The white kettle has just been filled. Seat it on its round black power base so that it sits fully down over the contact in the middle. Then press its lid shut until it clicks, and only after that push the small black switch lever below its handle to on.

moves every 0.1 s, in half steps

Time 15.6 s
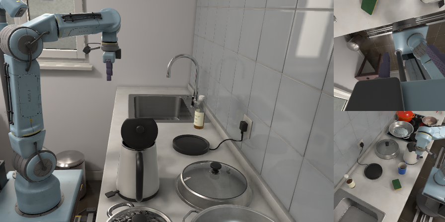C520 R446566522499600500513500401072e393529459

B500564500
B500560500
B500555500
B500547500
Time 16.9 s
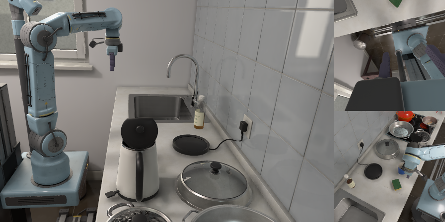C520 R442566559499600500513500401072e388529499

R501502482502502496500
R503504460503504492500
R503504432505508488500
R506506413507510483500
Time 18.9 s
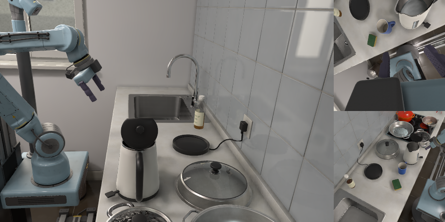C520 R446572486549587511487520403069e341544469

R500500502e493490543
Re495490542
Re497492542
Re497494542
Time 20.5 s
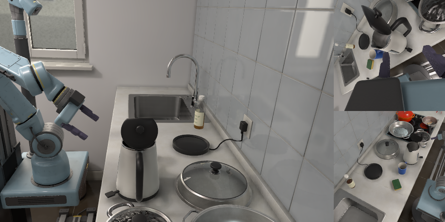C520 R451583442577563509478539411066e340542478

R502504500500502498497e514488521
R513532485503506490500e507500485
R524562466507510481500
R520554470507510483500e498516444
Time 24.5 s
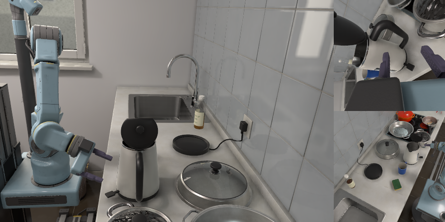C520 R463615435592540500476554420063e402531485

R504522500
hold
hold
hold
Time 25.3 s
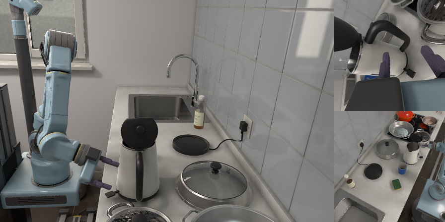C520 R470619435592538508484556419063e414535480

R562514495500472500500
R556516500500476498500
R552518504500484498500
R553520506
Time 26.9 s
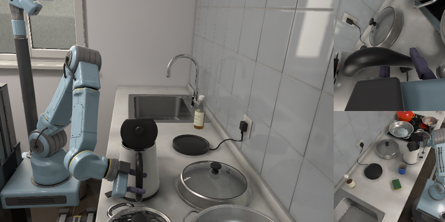C520 R490627434590537523500554416041e434545473

hold
hold
R500490500
R500478500
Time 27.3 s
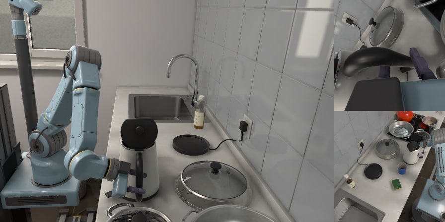C520 R490627434590538523499553415041e433544474

R500458500
R496444502
R496434500512500501500
R496434500
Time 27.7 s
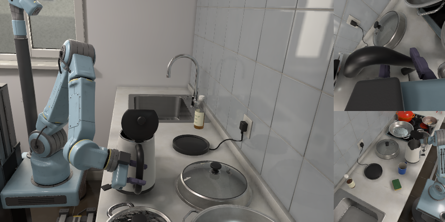C520 R490617434590538523499554416041e427540478

R498448500
R498462500
R498480500
R498490502508500501500
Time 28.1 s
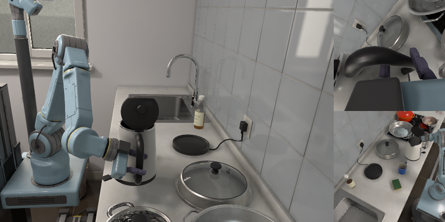C520 R490610434590537523500554416041e421537481

hold
R498496500510500501500
hold
R498496500510500503500
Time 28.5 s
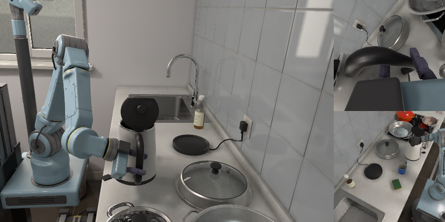C520 R490610434590537524500555416041e422537480

hold
hold
R500480504
R503462510510498501500
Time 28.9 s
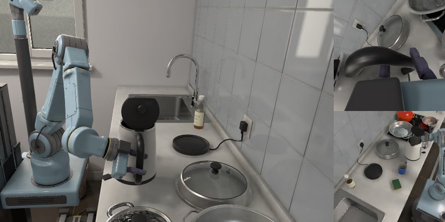C520 R491609434589538524499555417041e421537481

R507442520510496501500
R516434529508494501500
R530440548506492502500
R541456563508492501500
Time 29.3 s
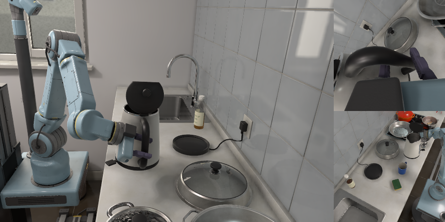C520 R495597441588538528503556417041e414534486

R554472578508492499500
R559486588508494499500
R563494592508494501500
R561494592508492503500
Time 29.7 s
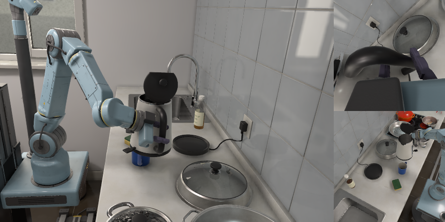C520 R508594459587537533508555417041e412533491

R563494592508492501500e522504528
R563496590508492501500
R563496592508492501500
R561494590508492501500
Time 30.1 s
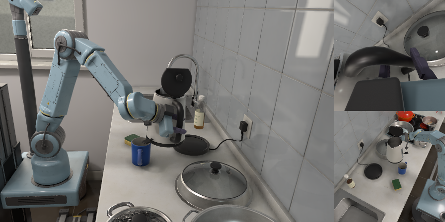C520 R522594479585537538513555418041e418534497

R561494592508492503500
R563494590508492503500
R563496590508492501500
R561500588508492501500
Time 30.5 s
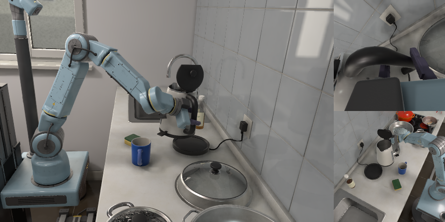C520 R536594499582537543518555419041e426538504

R556512586508492503500
R552528578508494503500
R545546565506496502500
R540558557
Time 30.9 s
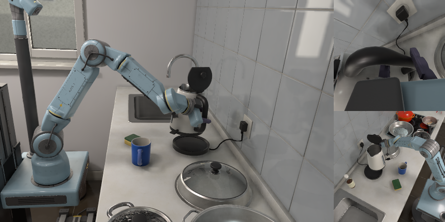C520 R548601516580537547522555420041e437544511

R531562544
R520560533
R511548519
R507530512
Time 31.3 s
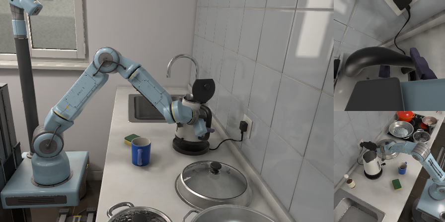C520 R554615524580537547522555419041e446551517

R500510506
R498500502
hold
hold
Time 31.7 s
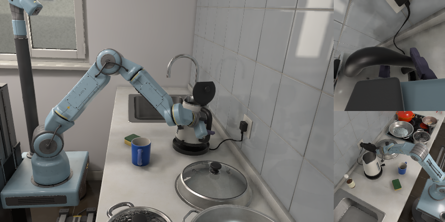C520 R555617525580537547522555419042e447552517

R496494498508500505500
hold
R496502496506500504500
R496512496
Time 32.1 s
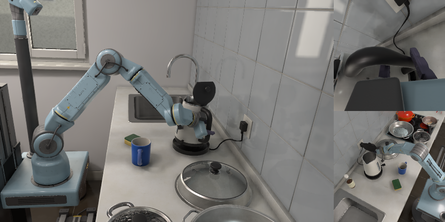C520 R554618525580537547522555419042e448552517

R496516496
R494514498506500504500
R494510500506500502500
R494506500506500500500
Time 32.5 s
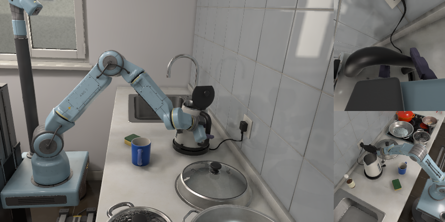C520 R554622525580537546522554419042e449554518

hold
R496498500
hold
hold
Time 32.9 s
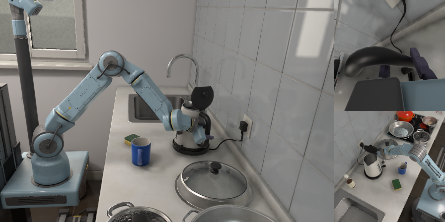C520 R554623525581536547523554419042e450554518

R498500500
R498506502498500500520
R498502504
R496498504
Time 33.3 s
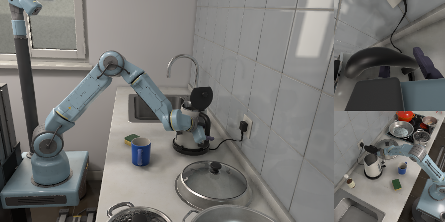C520 R553623525581536546524552418054e449554519

R498496504
R494494504
R482490495
R464482481
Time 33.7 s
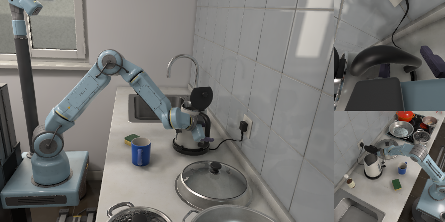C520 R552621525581536547523553419062e447552518

R448470470
R442458468498498500488
R456454477486492503500
R477454490474486506479
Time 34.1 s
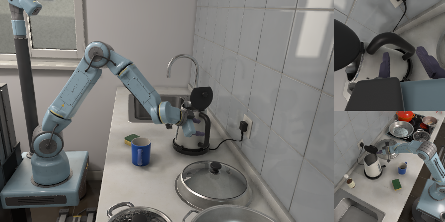C520 R541613519579539547525550417050e437544513

R494448498471482508500
R498442502469480508483
R502440502469480508500
R502440504467480508482e487496509
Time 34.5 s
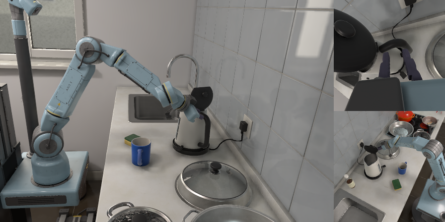C520 R540600520570554547535532412025e431540511

R500442502469482508500e493500515
R500440504469480508488
R500446504469482508500
R498454506471484508493
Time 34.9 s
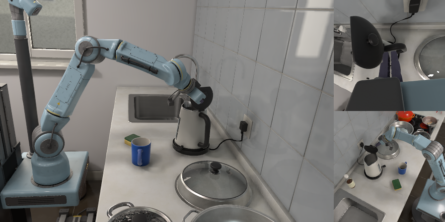C520 R540588520560569541546513412004e430541514

R493468517480488505500
R490480527488492503500
R481494545
R472506560
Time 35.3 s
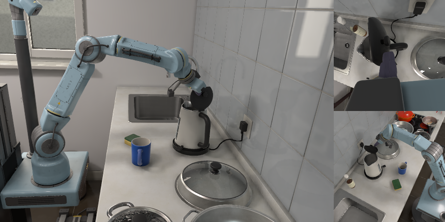C520 R538583526555574538551506414000e428540517

R469520564
R470530562
R474542556
R477550548
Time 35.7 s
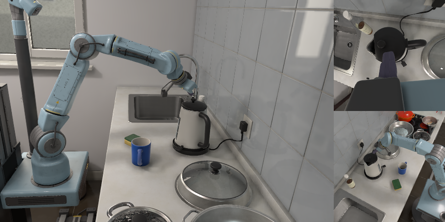C520 R531589540555574538551506414000e422538520

R481550539e491500519
R484544531
R489534521
R497526510
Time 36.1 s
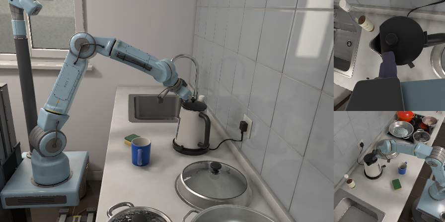C520 R528599547555574538551506414000e421538523

R500522504
R500518502
R502516500
hold
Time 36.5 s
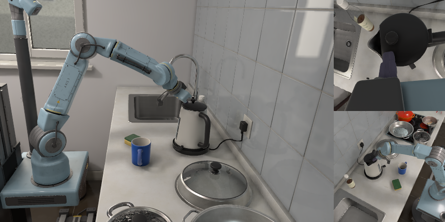C520 R528601547556574538551506414000e421539523

hold
R498498500494496500500
R494486498488490499500
R485472491482482495500
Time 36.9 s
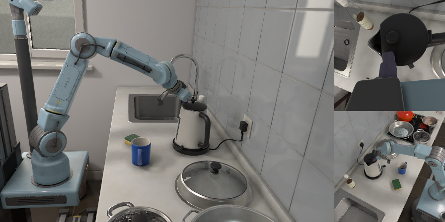C520 R527600547555575537554502416000e420539523

R478466480477478494500
R469476466473476492500
R461492457473476492500
R458500451473476492500
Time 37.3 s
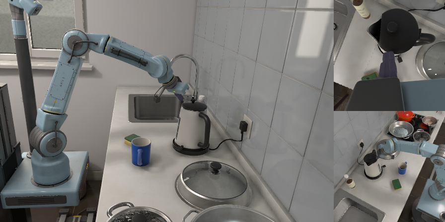C520 R521596541553578532567484428000e414535518

R462502451473474492500
R469510456473474492500
R473516460473476492500
R481526465473476492500
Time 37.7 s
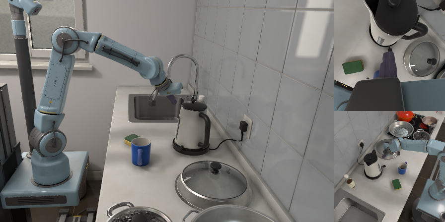C520 R513597531553581526578466447000e408532511

R490534471471476492500
R500544478471476494500
R507550485473476494500
R513558487473476492500
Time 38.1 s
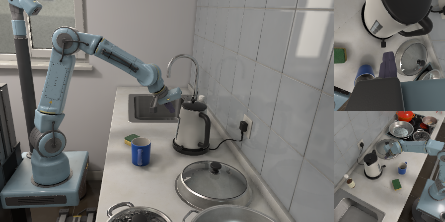C520 R513606525553583519583453471000e410533511

R517560489473474492500
R517560491473476492500
R517560491473476492500
R518562493473474492500e539516513
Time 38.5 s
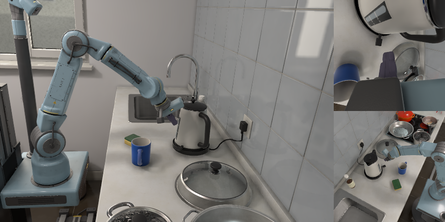C520 R516620523555583512583445497000e418536514

R519562491473476492500
R518560493475476492500
R516562495477478492500
R512566499486488495500
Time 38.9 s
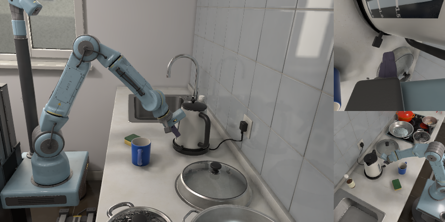C520 R520633521558581507578442523000e427539515

R508568505
R504552504
R502536502
R500524502
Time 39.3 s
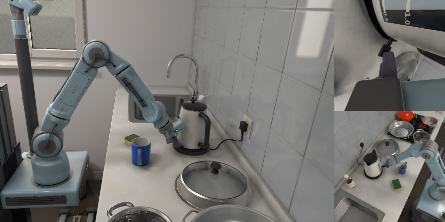C520 R521645522558581506578442526000e436543512

R500520500
R500514500
hold
hold
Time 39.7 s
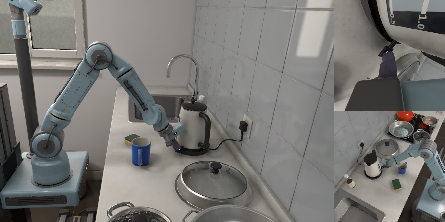C520 R522648522558581506577442525000e438545511

R498478498
R498454494500500500510
R491432489500500500506
R489420483500500500524
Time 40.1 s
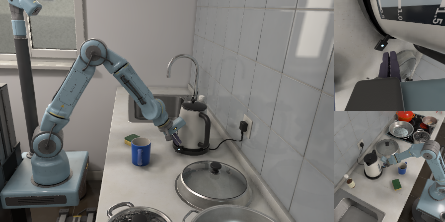C520 R521639521558581506578442526005e431541513

R482422475
R480438469500500500540
R479448463500500500535e453480489
R475450464500500500540e455482487
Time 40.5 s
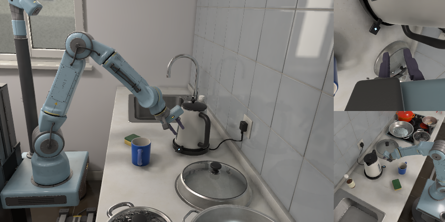C520 R517625515559581506577442526036e419536511

R475450466500500500527
R477454466500500500522
R484462473
R489474483
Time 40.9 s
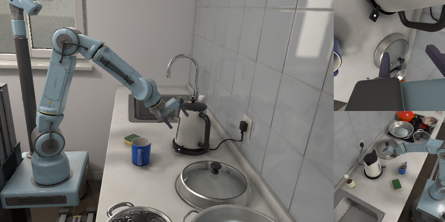C520 R512614508559581507577442526072e410532507

R495488492
hold
hold
hold
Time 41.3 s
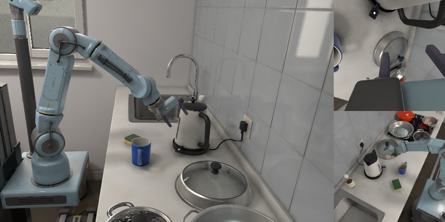C520 R511613507559581507577442526072e409532506

hold
hold
hold
hold
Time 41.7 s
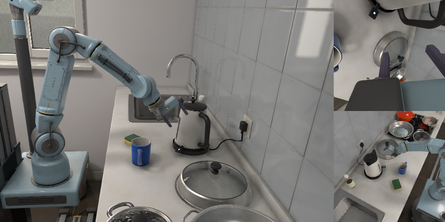C520 R511613507559581507577442526072e409532506

hold
hold
hold
hold
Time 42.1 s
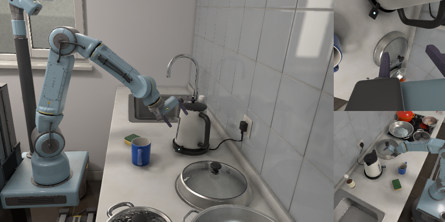C520 R511613507559581507577442526072e409532506

done
